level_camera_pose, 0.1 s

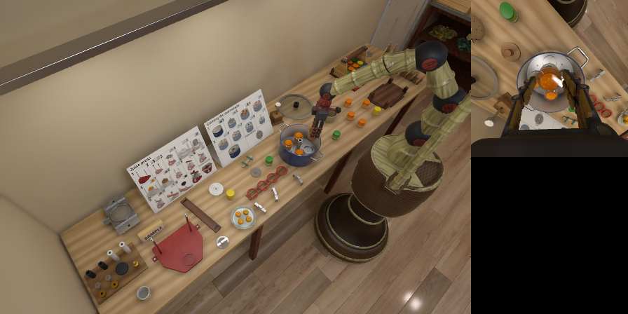R 443 1227 1048, -1 100 -1, -10 -1 -100, 62. Base. Camera 1435, 0 82 57, 100 0 0
R611807512499600499490499400062 B500500500

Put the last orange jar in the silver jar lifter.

R610821512500600500490500400053
